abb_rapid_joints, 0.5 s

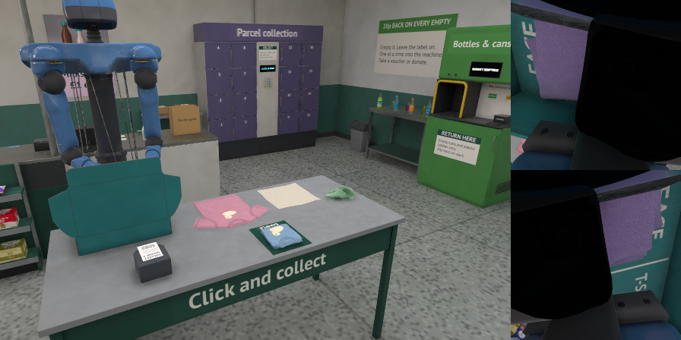R joints -41 0 83 -5 -76 -48, 375 14 25, 14 2 -99, 99 -1 14, 3. L joints -18 -11 94 -2 -75 -72, 374 124 25, 14 -2 -99, -99 0 -14, 5. Torso joints 840. Base. Camera 1976 -103 830, -84 43 -34, 45 89 -1
T_ROB_R: MoveAbsJ [-40.6,-0.3,83.4,-4.6,-76.1,-48.4], vmax, fine, tool0;
T_ROB_R: g_MoveTo 3.1;
T_ROB_L: MoveAbsJ [-18.3,-11.1,94.2,-1.6,-75.0,-71.5], vmax, fine, tool0;
T_ROB_L: g_MoveTo 4.6;
Set_torso [839.8];
Set_base [0.0,0.0,0.0];

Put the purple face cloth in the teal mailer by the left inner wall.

T_ROB_R: MoveAbsJ [-40.0,0.4,83.8,-3.1,-79.2,-49.8], vmax, fine, tool0;
T_ROB_R: g_MoveTo 34.1;
T_ROB_L: MoveAbsJ [-18.0,-10.7,95.1,-0.9,-78.2,-72.0], vmax, fine, tool0;
T_ROB_L: g_MoveTo 34.0;
Set_base [0.1,0.1,0.0];
